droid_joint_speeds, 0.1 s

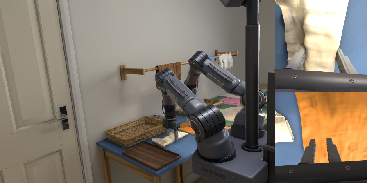R joints -31 60 -68 91 43 57 -42, 510 -285 107, 0 0 -100, 3 -100 0, 22. L joints -24 71 6 73 -32 50 -39, 508 -66 16, 0 0 -100, -100 -2 0, 60. Torso joints 523. Base. Camera -471 996 631, 75 -63 -20, -65 -75 -9

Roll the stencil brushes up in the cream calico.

[0.00, 0.00, 0.00, 0.00, 0.00, 0.00, 0.00, 0.80, -0.01, -0.10, 0.01, 0.06, 0.02, 0.05, 0.00, 0.49, 0.000, 0.000, 0.000, 0.00]
